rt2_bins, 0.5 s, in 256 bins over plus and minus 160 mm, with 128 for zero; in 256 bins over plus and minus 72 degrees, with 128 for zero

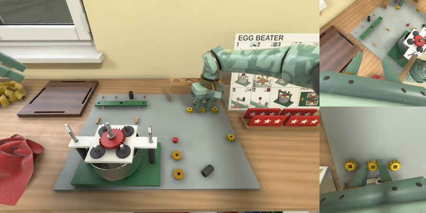R 644 -175 861, -1 0 -100, -25 97 1, 27. L 540 366 1089, 30 -53 -79, -87 -48 0, 50. Base. Head 0 42. Camera 193 0 1280, 74 0 -67, 0 -100 0

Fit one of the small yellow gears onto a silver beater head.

0 127 130 143 128 128 128 255 128 128 128 128 128 128 140 128 128 128 128 128
